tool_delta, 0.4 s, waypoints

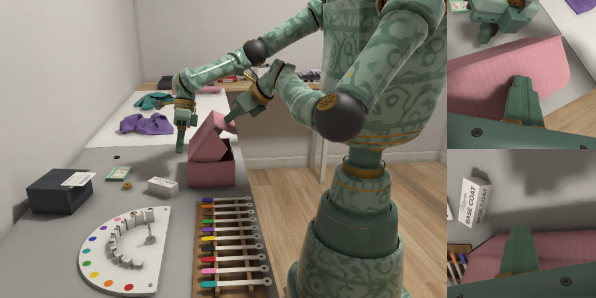R -145 386 970, -14 92 -38, -8 37 93, 0. L 10 289 972, -64 65 42, 54 -1 84, 0. Base. Camera 468, -1 37 93, 100 2 0

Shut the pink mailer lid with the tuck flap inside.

R483504508500500499502 L495499507500501500503
